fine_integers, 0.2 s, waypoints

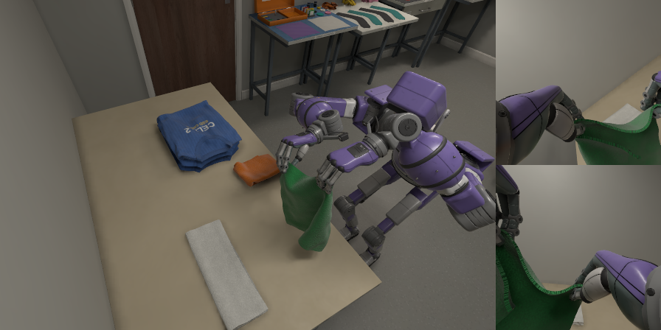R 664 -39 1051, 63 37 -69, 78 -29 56, 0, tips 17 37 126, 19 53 126, 4 50 126, -12 47 122. L 652 105 1133, 39 -2 -92, -92 7 -39, 0, tips 16 -42 123, 21 -57 125, 4 -54 124, -12 -53 122. Base. Camera 1061 418 1697, -34 -60 -73, -88 48 2
66411,-3899,105078,21129,17857,11741,0,1725,3670,12628,1929,5273,12608,362,4980,12621,-1230,4681,12188,65218,10509,113300,-19283,20824,-4118,0,1604,-4193,12255,2134,-5675,12464,420,-5443,12395,-1245,-5262,12206,0,0,0

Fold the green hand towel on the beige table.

66022,-4453,106279,20404,19298,10473,0,1792,6602,11416,1967,3891,12033,470,4069,12159,-1230,4676,12189,65060,10416,113293,-18599,21718,-4218,0,1699,-5789,11556,2022,-4713,12137,443,-5232,12258,-1246,-5256,12208,5,5,0
